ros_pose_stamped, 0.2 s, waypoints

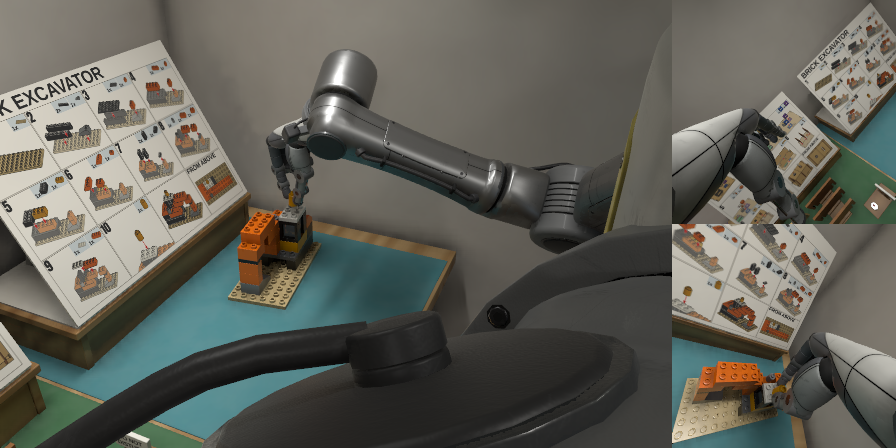R 692 -342 141, 5 -4 -100, 98 -20 6, 4, tips 16 35 134, 18 60 136, 7 48 68, -11 47 60. L 607 185 370, 0 0 -100, -100 0 0, 104, tips 9 10 133, 25 -112 135, 6 -113 135, -11 -113 131. Base. Camera 87 282 581, 55 -67 -50, -77 -63 0
right_pose: {position: {x: 0.6923, y: -0.3421, z: 0.1409}, orientation: {x: 0.774, y: 0.633, z: 0.006, w: 0.031}}
right_gripper: {position: 0.0037}
right_thumb: {thumb_x: 0.0159, thumb_y: 0.0346, thumb_z: 0.1338}
right_index: {index_x: 0.0175, index_y: 0.0605, index_z: 0.1356}
right_middle: {middle_x: 0.0071, middle_y: 0.0485, middle_z: 0.0677}
right_ring: {ring_x: -0.0106, ring_y: 0.0466, ring_z: 0.0604}
left_pose: {position: {x: 0.6073, y: 0.1845, z: 0.3700}, orientation: {x: 0.707, y: -0.707, z: 0.000, w: 0.000}}
left_gripper: {position: 0.1037}
left_thumb: {thumb_x: 0.0088, thumb_y: 0.0099, thumb_z: 0.1331}
left_index: {index_x: 0.0249, index_y: -0.1125, index_z: 0.1348}
left_middle: {middle_x: 0.0065, middle_y: -0.1126, middle_z: 0.1353}
left_ring: {ring_x: -0.0114, ring_y: -0.1133, ring_z: 0.1313}
base: {forward: 0.0000, left: 0.0000, turn_left: 0.000}

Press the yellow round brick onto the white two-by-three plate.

right_pose: {position: {x: 0.7002, y: -0.3606, z: 0.1336}, orientation: {x: 0.783, y: 0.621, z: 0.002, w: 0.038}}
right_gripper: {position: 0.0000}
right_thumb: {thumb_x: 0.0179, thumb_y: 0.0496, thumb_z: 0.1289}
right_index: {index_x: 0.0203, index_y: 0.0458, index_z: 0.1305}
right_middle: {middle_x: 0.0071, middle_y: 0.0485, middle_z: 0.0676}
right_ring: {ring_x: -0.0106, ring_y: 0.0467, ring_z: 0.0604}
left_pose: {position: {x: 0.6074, y: 0.1845, z: 0.3699}, orientation: {x: 0.707, y: -0.707, z: -0.001, w: 0.001}}
base: {forward: 0.0000, left: -0.0001, turn_left: 0.000}
